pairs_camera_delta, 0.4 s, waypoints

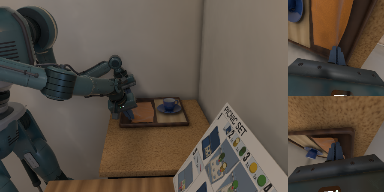R -57 88 1196, 32 59 74, -94 30 17, 2. L -64 20 1386, 35 87 34, -94 34 11, 3. Camera 549, -2 -93 -36

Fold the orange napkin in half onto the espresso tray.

R: position x=-11 y=+7 z=+2 rotation rx=-0.1 ry=-1.3 rz=+1.3 grip=+18 | L: position x=-12 y=+8 z=+3 rotation rx=+0.2 ry=-0.6 rz=+1.4 grip=+17
